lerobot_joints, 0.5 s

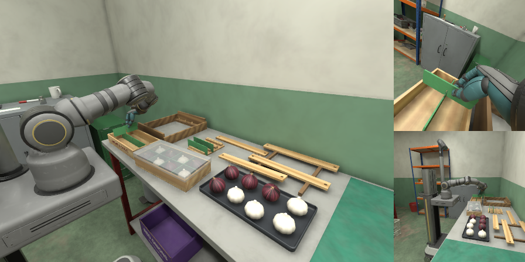R joints 0 74 60 66 -10 56 -53, 412 377 850, -42 7 -91, -4 100 9, 0, tips 13 35 104, 17 46 105, 3 45 105. Torso joints 522. Base. Camera 43 -596 1204, 62 69 -38, 73 -68 -4
{"j1.pos": 0.4, "j2.pos": 74.4, "j3.pos": 59.5, "j4.pos": 66.2, "j5.pos": -10.0, "j6.pos": 56.2, "j7.pos": -53.2, "grip.pos": 0, "thumb_x.pos": 12.8, "thumb_y.pos": 34.8, "thumb_z.pos": 104.0, "index_x.pos": 17.5, "index_y.pos": 45.7, "index_z.pos": 105.3, "middle_x.pos": 3.5, "middle_y.pos": 45.4, "middle_z.pos": 105.3, "t1.pos": 521.9, "forward.pos": 0.0, "left.pos": 0.0, "turn_left.pos": 0.0}

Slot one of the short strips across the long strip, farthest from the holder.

{"j1.pos": 1.3, "j2.pos": 76.2, "j3.pos": 59.9, "j4.pos": 67.0, "j5.pos": -9.9, "j6.pos": 54.9, "j7.pos": -55.6, "grip.pos": 0, "thumb_x.pos": 13.8, "thumb_y.pos": 46.6, "thumb_z.pos": 100.0, "index_x.pos": 16.7, "index_y.pos": 38.0, "index_z.pos": 102.2, "middle_x.pos": 4.2, "middle_y.pos": 40.5, "middle_z.pos": 102.4, "t1.pos": 521.9, "forward.pos": 0.0, "left.pos": 0.0, "turn_left.pos": 0.0}
